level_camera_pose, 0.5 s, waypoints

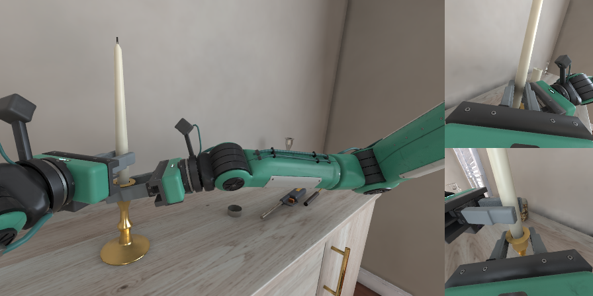R -181 176 372, -96 24 -11, -11 0 99, 41. L -172 114 372, 25 0 97, 97 0 -25, 19. Camera 301, 1 22 97, 100 -6 0
R455544343404524489489500599041 L457529343525500597597500475019

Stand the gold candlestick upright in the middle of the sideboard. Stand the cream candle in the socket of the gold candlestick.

R455545343404524489489500599000 L457532343525500597597500475000
